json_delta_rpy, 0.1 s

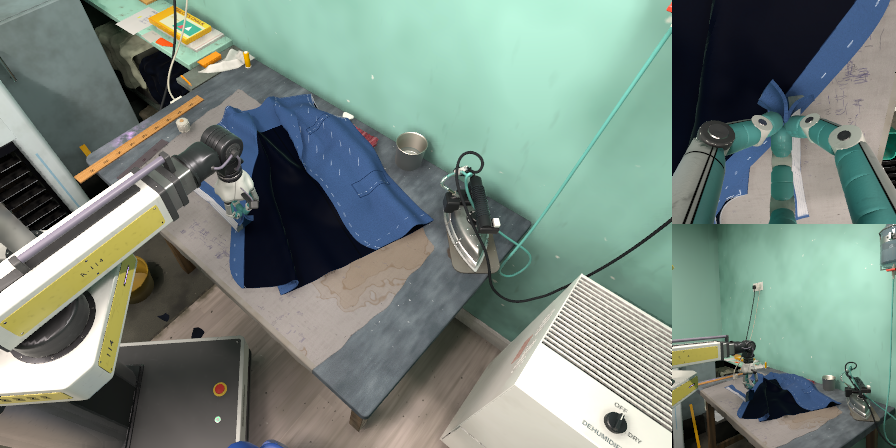R 374 344 899, 0 -1 -100, -99 -11 0, 0, tips 0 -10 146, 5 6 145, -5 1 142. Camera 568 -354 1840, 5 56 -83, 100 -7 1

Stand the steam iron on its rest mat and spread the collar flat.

{"arm": {"position": {"x": 6.9, "y": -7.7, "z": 0.0}, "rotation": {"roll": 0.0, "pitch": 0.0, "yaw": 0.9}}}
